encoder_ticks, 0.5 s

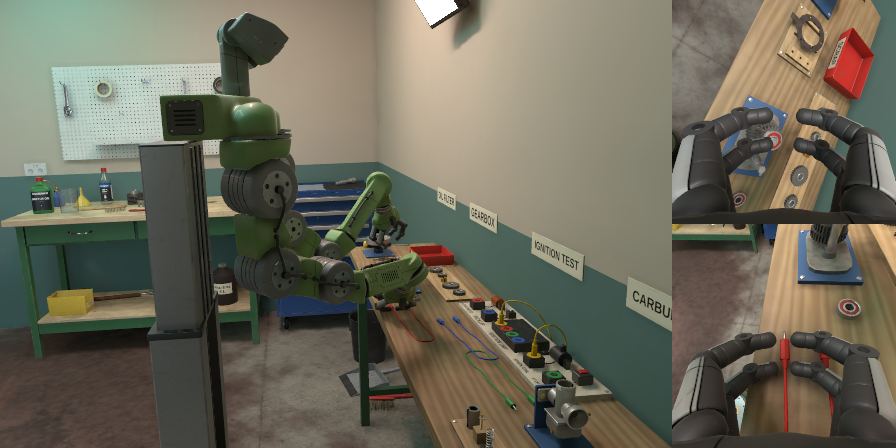R joints -40 3 55 30 66 -73 43, 428 302 18, -7 76 -64, 100 8 0, 13, tips 18 -15 131, 18 14 130, -18 14 131, -18 -14 130. L joints 36 13 25 95 32 -131 -148, 475 568 151, 22 48 -85, 82 37 43, 22, tips 18 19 131, 18 -19 131, -18 -19 131, -18 19 131. Torso joints 728. Base. Camera 147 -1241 585, 8 98 -20, 100 -8 -3
1591,2083,2670,2391,2795,1214,2540,13,18,-15,131,18,14,130,-18,14,131,-18,-14,130,2461,2200,2332,3132,2416,557,370,22,18,19,131,18,-19,131,-18,-19,131,-18,19,131,728,0,0,2048

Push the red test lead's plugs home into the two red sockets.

1592,2092,2659,2386,2796,1219,2531,14,18,-15,130,18,15,130,-18,15,130,-18,-14,130,2460,2200,2332,3131,2415,557,370,22,18,19,131,18,-19,131,-18,-19,131,-18,19,131,728,0,0,2048
